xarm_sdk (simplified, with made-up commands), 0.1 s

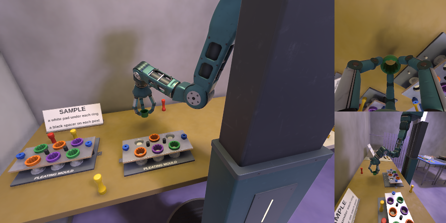R 406 251 107, 1 0 -100, -99 -13 -1, 42, tips 0 -28 152, 26 15 152, -26 15 152. Base. Camera -341 284 511, 85 -18 -49, -23 -97 -3
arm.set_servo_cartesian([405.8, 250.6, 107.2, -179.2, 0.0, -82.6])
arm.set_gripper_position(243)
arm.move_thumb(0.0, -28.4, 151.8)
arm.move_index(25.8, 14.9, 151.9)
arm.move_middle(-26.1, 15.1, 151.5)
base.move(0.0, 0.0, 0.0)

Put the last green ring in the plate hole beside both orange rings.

arm.set_servo_cartesian([335.2, 269.0, 107.9, -179.8, 0.0, -80.2])
arm.set_gripper_position(159)
arm.move_thumb(0.0, -16.4, 147.4)
arm.move_index(9.8, 5.5, 145.5)
arm.move_middle(-11.2, 6.1, 145.5)
